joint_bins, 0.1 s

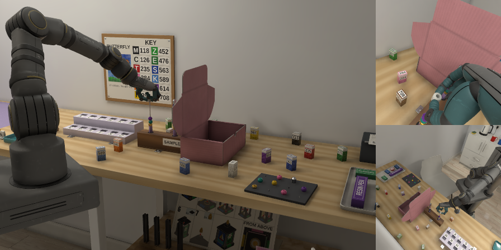R joints -84 36 -57 99 -11 34 103, 519 252 169, 31 30 -90, 68 -73 -1, 3, tips 14 26 90, 15 47 92, 6 37 57. Torso joints 502. Base. Camera -170 -1005 498, 54 80 -28, 83 -56 -1

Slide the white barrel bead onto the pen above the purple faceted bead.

129 129 129 129 128 126 128 0 128 128 128 128 128 128 128 128 128 128 128 128 128
